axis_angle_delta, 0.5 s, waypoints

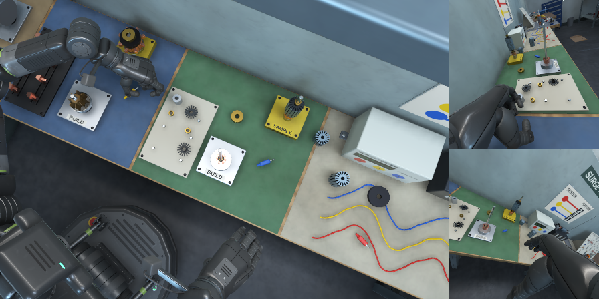R 451 -225 1023, 0 0 -100, 100 0 0, 96, tips 15 -12 123, 21 106 124, 4 106 125, -13 107 122, -28 104 102. L 575 207 856, -24 -24 -94, -71 70 1, 14, tips 17 -26 107, 17 -68 108, 6 -43 74, -10 -40 66, -22 -39 60. Camera 518 -158 1800, 11 11 -99, 71 -71 0

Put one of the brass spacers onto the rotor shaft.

right position: 0.0 0.0 0.0; rotation: 0.32 -0.93 0.21 0.1
left position: 0.9 -3.8 0.6; rotation: -0.02 -0.02 1.00 22.1; gripper: 1.4; thumb: 0.0 0.0 0.0; index: 0.0 0.0 0.0; middle: -0.1 0.0 0.0; ring: 0.0 0.0 -0.1; little: 0.0 0.1 0.0
